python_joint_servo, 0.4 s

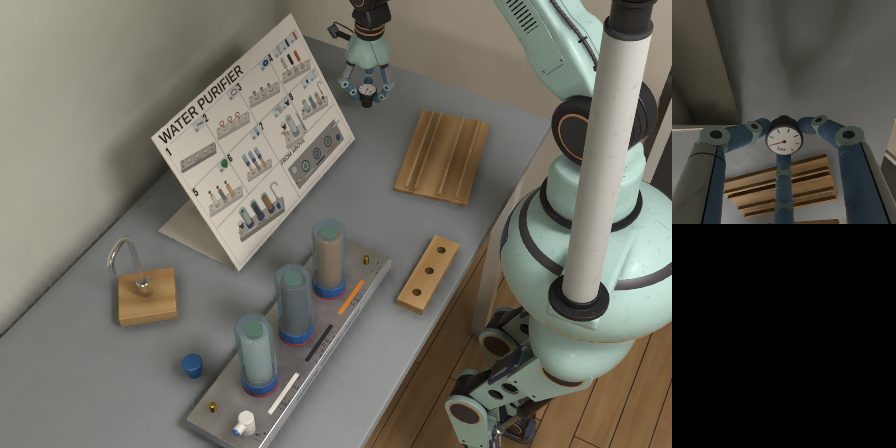R joints 20 41 96 4 37 104, 489 -184 73, 0 0 -100, -60 -80 0, 36, tips 0 -25 146, 23 13 146, -22 13 146. Torso joints 302. Base. Camera -135 1033 1189, 33 -57 -75, -87 -50 0
arm.servo_j([0.349, 0.719, 1.684, 0.063, 0.638, 1.823])
arm.gripper.move(0.036)
arm.move_thumb(0.000, -0.025, 0.146)
arm.move_index(0.023, 0.013, 0.146)
arm.move_middle(-0.022, 0.013, 0.146)
torso.move(0.302)
base.move(0.000, 0.000, 0.000)

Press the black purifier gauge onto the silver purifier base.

arm.servo_j([0.232, 0.524, 1.832, 0.043, 0.685, 1.918])
arm.gripper.move(0.021)
arm.move_thumb(0.000, -0.006, 0.138)
arm.move_index(-0.002, 0.000, 0.132)
arm.move_middle(0.002, 0.000, 0.133)
